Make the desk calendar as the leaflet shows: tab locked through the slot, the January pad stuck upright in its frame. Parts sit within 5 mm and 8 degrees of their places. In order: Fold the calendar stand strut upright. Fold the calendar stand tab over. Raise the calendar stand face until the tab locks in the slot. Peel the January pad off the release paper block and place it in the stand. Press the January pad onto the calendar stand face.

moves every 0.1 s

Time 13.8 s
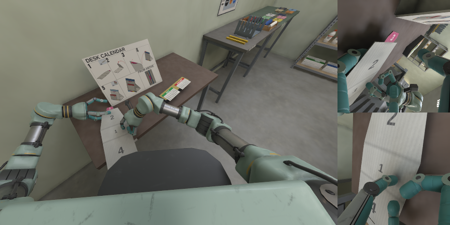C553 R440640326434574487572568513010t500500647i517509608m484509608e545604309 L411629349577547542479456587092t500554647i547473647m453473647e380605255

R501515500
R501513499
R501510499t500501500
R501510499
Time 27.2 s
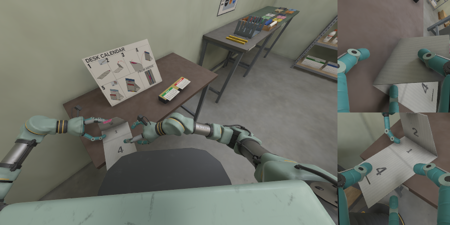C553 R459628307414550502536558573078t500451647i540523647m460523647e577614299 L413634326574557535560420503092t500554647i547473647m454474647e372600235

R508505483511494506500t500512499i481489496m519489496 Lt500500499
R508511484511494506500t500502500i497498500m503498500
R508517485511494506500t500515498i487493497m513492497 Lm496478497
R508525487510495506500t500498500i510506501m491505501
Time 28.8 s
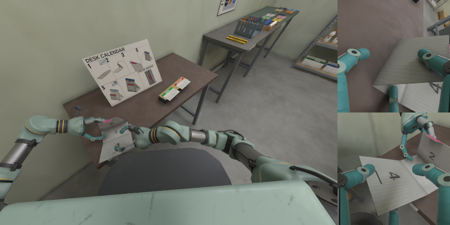C553 R450621300409540501522546586074t500455646i538522646m461522646e571619295 L413634327574557535560420503093t500554647i547473647m453473646e372600236

R480471516
R477475517m501500501
R475478519 Lt500499499
R474481521
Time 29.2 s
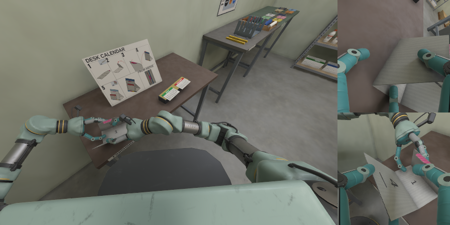C553 R443613306409541501522546586074t500455646i538522646m460523647e563613302 L414634327574557535560420503092t500554647i547473647m453473646e372600235

R473484523
R474488524
R476491524
R483494517 Lt500501500
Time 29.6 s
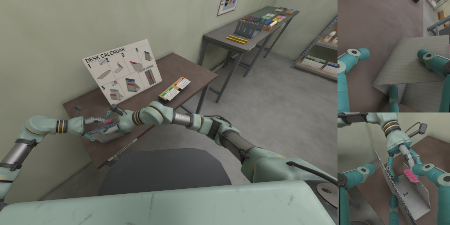C553 R434609313409541501522546586074t500455646i538522646m461522647e555608307 L414634327574557535560420503092t500553646i547473647m453473646e372600235

Rm501500499
hold
Rm501500499
hold
Lt500500501
Rm501501500 L499504499503500502500
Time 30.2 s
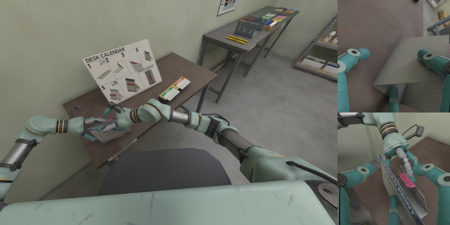C553 R433609315409540501522546586073t500455646i538522646m461522646e553607308 L414634326574557535560420503093t500554646i547473647m453473646e372600235

L500503498505500503500
L500503498506500504500t500501500m495478498
Lt500501500
hold
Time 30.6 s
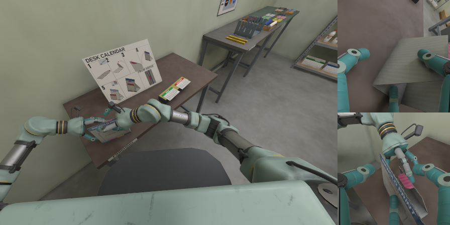C553 R433609315409540501522546586073t500455646i538522646m462522646e553607308 L414633326573557537561421500093t500554647i547473647m453473647e372601234

hold
R499499502
R497499503501501500500m500501501 Lm495478498
R496498505
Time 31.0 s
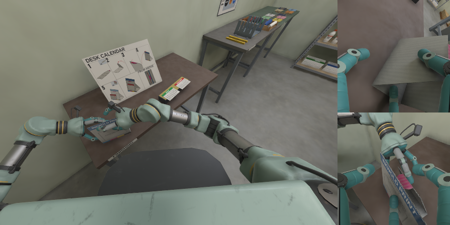C553 R432609316409540502522546586073t500455646i538522646m461523647e553607308 L414633326573557538562421500093t500554647i547473647m453473647e372601234

R497499505 Lt500500499
R497499505
R498499505
R497499506 L499505500501500501500
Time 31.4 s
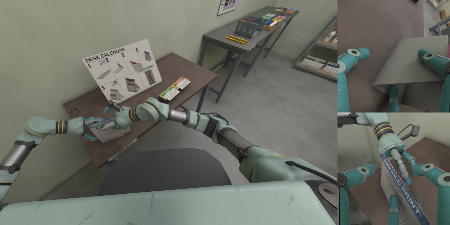C553 R431609317409541502522545586074t500455646i538522646m461523647e551606309 L414633326573557538562421500093t500554646i547473647m453473647e372601234

R498499506m500500499
R498500506 L499505501500500501500
R498500505 L499505501500500501500
R498500506m501500500 Lt500500501
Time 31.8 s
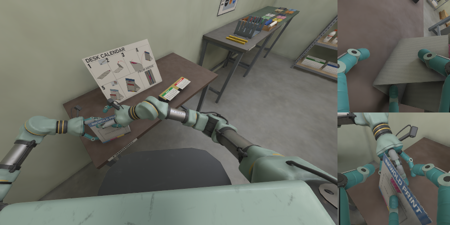C553 R430609320409540502522545586074t500455646i538522646m461523646e551605310 L414633326573557537561421501093t500554646i547473647m453473647e372600234

R498500506 L499506500500500501500
R498500505
R498501505 L499506500500500500500
R498500503 Li499500500m498487499
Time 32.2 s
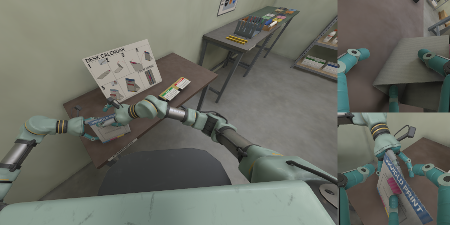C553 R429609321409540502522546586074t500455646i538522646m461522646e550605310 L414634326574557536561420502093t500554647i547473647m453473647e372600235

Lt500496500i494503500m505500500
Lt500492499i489506499m510505499
Lt500491499i489507499m511505499
Lt500495500i495503500m505501500
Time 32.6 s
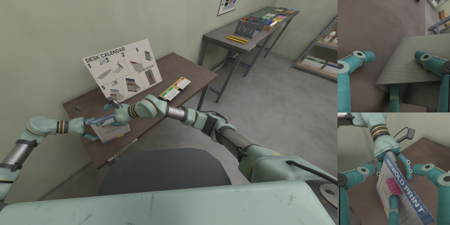C553 R429610321409541502523546586073t500455646i538522646m461522646e550605310 L414635326574557536561420502073t500547646i538479646m462479646e373601235

Lt500501500i501499500m499498500
Lt500503500i505497500m496497500
Lt500504500i505497500m495496501
R502498498 Li505497500m495496501
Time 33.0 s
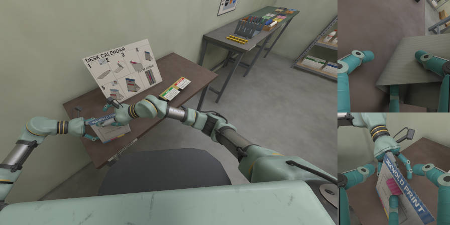C553 R429610321409541502522545586073t500455646i538522646m461522647e550605310 L414635326574557536561421501079t500550646i541476646m461479646e373601234

Lt500503500m495496501
L501499499i503498500m494495500
Lt500502500
Rm499500500
Li502499500m494495500
Lt500502500i502499500m492493500
Lm490492500
Lm489491500
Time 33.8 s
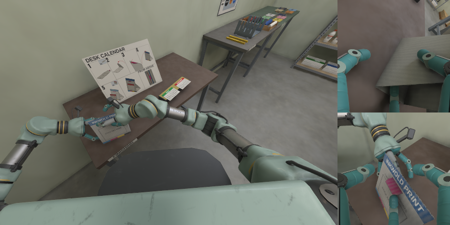C553 R430609321409540502522545586074t500455646i538522646m461522646e551605309 L414635326574557536561421501086t500553646i546474646m459478646e372601234

Lm489491500
Lm490490500
R501498498 L501500499m489489500
R503497495 L503498499m489488500
R506494489 L504495500m488488500
R510491482 L505492501m489487500
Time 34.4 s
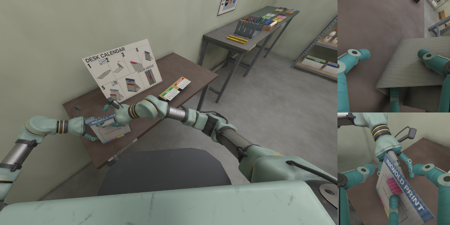C553 R430609320409540503522545586074t500455646i538522646m461522646e551605309 L414634327574557536561421502091t500554646i546473646m454475647e372600235

R516488477 L504489502
R527487484500501499500 L502485503m491490499
R537486493500503498500 L496482502m494494499
R544486502501505498500 L486482498m500500499
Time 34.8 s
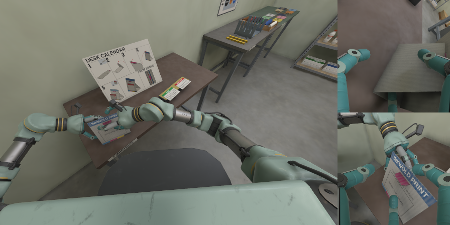C553 R437605315409541504524545586074t500455646i538522646m461522646e557605309 L415630328574557536561421502099t500554646i546473646m445464646e372599236

R547485505501505498500 L474483491m506507500e491486494
R547486505501505498500 L462485483m508508500e488481487
R547486506501505497500 L456482477e486476483
R547486505501505497500 L460469479e484470485
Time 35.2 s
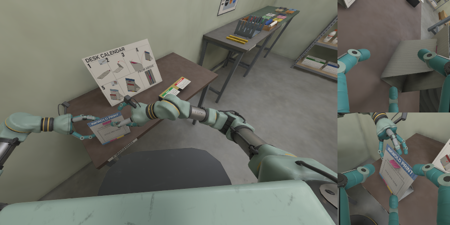C553 R452601317410544509530544585074t500455646i538522646m461522646e570603310 L404625324574557536561421501093t500554646i546473646m452471646e368593232

R547486506501505498500 L472455484499500500500e485468491
R547485506501505498500 L493444496496499497500
R548486506501505498500 L512440506491497494500
R548486506501505498500 L525441514487495492500
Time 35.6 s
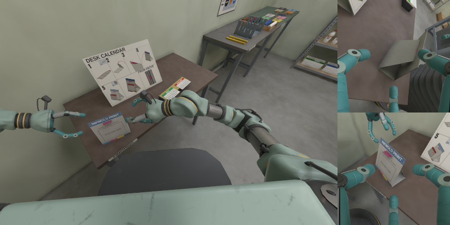C553 R468597320412546515536542583074t500455646i538522646m461522646e584599309 L398610321575556535559419505092t500554646i546473646m453472646e363584231

R547486506501505498500 L531443518484494491500
R547486506501505498500 L535449519483494491500
R546486505501505497500 L538457520481494491500
R544487505501505497500 L538471519481494493500
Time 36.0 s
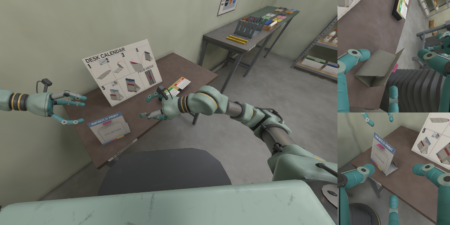C553 R483593322415548521542540581074t500455646i538522646m461522646e598593306 L408593327578555529550417525092t500554646i546473646m453472646e362580242

R539488505501505498500 L535484518483494495500
R531490504 L529493514486495497500
R523493502500503499500 L521498509490496498500
R513495500 L512499504
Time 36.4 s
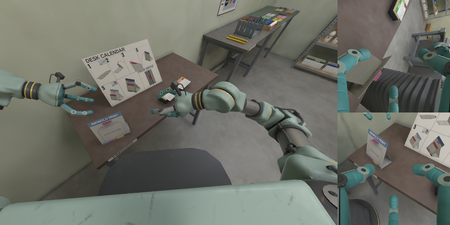C553 R494590324417549525547538580074t500455646i538522646m461522646e607588302 L418590333579556524544421542092t500554646i546473646m453472646e365581252

L506499501
hold
hold
hold
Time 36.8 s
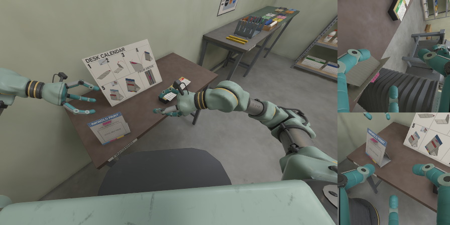C553 R495590324417550526548538579074t500455646i538522646m461522646e608587301 L420590333579556524543421544092t500554646i546473646m453472646e366582254

L501499499
hold
R501499499
L501499498
hold
R501499500
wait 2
R501499499
B501499500
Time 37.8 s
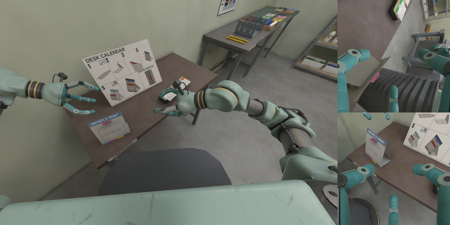C553 R495590324417550526548538579074t500455646i538522646m461522646e608587301 L420590333579556524543421544092t500554646i546473646m453472646e366582253

B504494502
B509485506
B515474511
L505498501499500500500 B522464515
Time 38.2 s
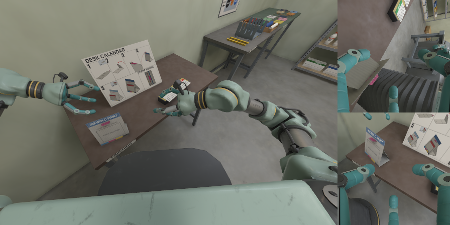C553 R496590325417550526548538579074t500455646i538522646m461522646e611587302 L421590334579556524543421544092t500554646i546473646m453472646e368582255

B527456518
B532449520
L501499500 B535444522
B537441524
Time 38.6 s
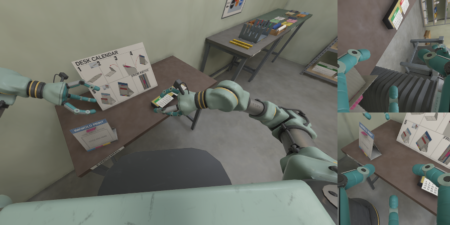C553 R496590325417550526548538579074t500455646i538522646m461522646e609587301 L420590333579556523543421544092t500554646i546473646m453472646e366582254

B538440525
B537440525
B536443523
B532448521
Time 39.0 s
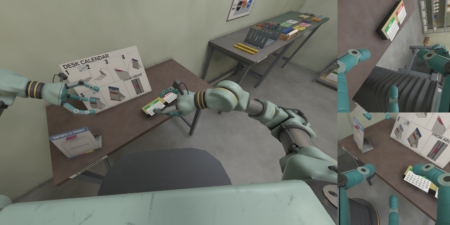C553 R495590324417550526548538579074t500455646i538522646m461522646e610587304 L419590333579556523543421545092t500554646i546473646m453472646e368582254

B529454519
B523462516
R497498497501500500500 B518471512
B511482507
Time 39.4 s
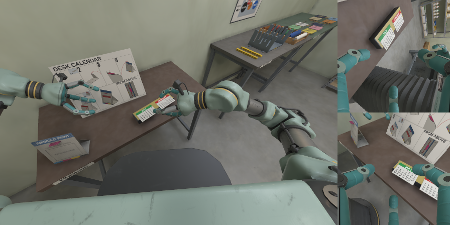C554 R495590324417549526547539579074t500455646i538522646m461522646e607587300 L419590332579557523543421545092t500554646i546473646m453472646e364582252

B505492503
hold
hold
hold
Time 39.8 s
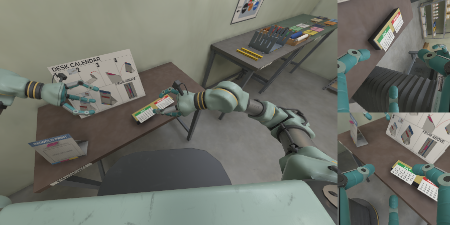C553 R495590324417549526547538580074t500455646i538522646m461522646e608588301 L419590333579556524543421544092t500554646i546473646m453472646e366582253

hold
hold
hold
hold
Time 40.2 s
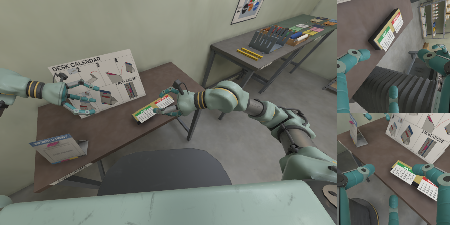C553 R495590324417549526548538579074t500455646i538522646m461522646e608588301 L420590333579556523543421545092t500554646i546473646m453472646e365582253

hold
L513502503496493502500t500502500i502499500m499500500
R501499499 L528506510490485505500
L548511517484475508500
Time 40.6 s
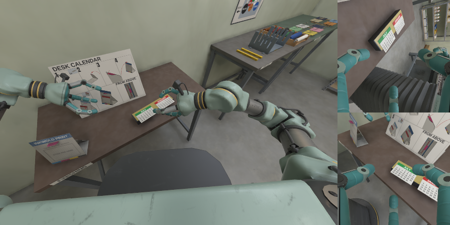C553 R495590324417550526548538579074t500455646i538522646m461522646e609588301 L423591334577559526541424550094t500555646i547473646m452472646e367583255

L560513522480469510500
L567514525478465511500e531512556
L569514526477462511500e540508569
L569514527476461511500e550501578
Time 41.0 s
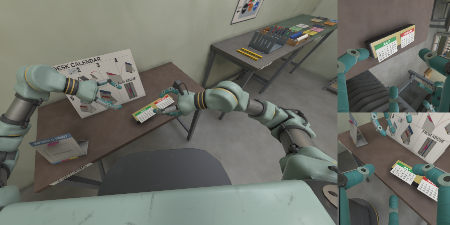C553 R495590324417549526548538579074t500455646i538522646m461522646e608588301 L442597342558574534526444579095t500556646i548472646m452472646e375586270

L569514528477461511500e558492581
L569514528477461512500e566480582
L569514528477462512500e570467578
L569515528476462512500e575457572
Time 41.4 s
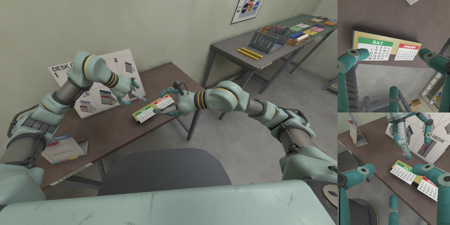C553 R495590324417549526548538579074t500455646i538522646m461522646e608587301 L464603352533589531493469595095t500556646i548472646m452472646e394582296

L568516528476462512500e582452564
L565516528477463512500e588452554
L563517526478465512500e593457542
L555520523481469510500e590466530
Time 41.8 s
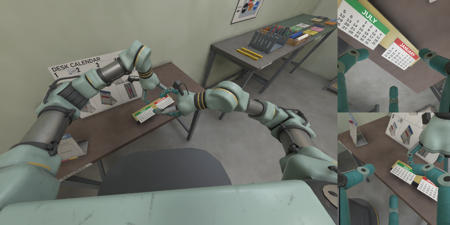C553 R495590324417549526548538579074t500455646i538522646m461522646e608588301 L485609360510599514456492590095t500556646i548472646m452472646e421566315

L546526519484473508500
L530529513490481505500
L515528506
L504520501
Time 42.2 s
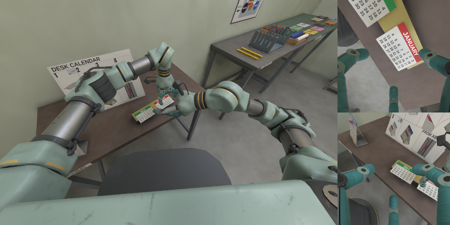C553 R495590324417549526547538579074t500455646i538522646m461522646e607587301 L497618365500600500436500577095t500556646i548472646m452472646e443563319

L499511499
hold
hold
hold
